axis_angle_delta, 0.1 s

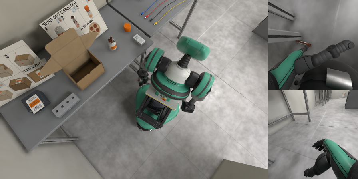R 385 -26 257, 6 66 -75, 99 -16 -6, 85, tips 15 -3 124, 21 96 126, 4 97 126, -12 97 122, -28 97 106. L 170 247 81, -65 -29 -70, -48 -55 68, 96, tips 123 -7 35, 27 -144 96, 4 -147 109, -9 -33 66, -21 -39 60. Base. Camera -446 57 1846, 29 15 -94, 52 -86 2

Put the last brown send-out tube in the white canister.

right gripper: 8.5; thumb: 0.0 -0.1 0.0; index: 0.0 0.0 0.0; middle: 0.0 0.0 0.0; little: 0.0 0.0 0.1
left position: 0.0 0.0 0.0; gripper: 9.6; thumb: 0.0 0.0 0.1; index: 0.0 -0.2 -0.3; middle: 0.0 0.0 0.0; ring: 0.0 0.0 0.0; little: 0.0 0.0 0.0
base: 0.0 0.0 0.0
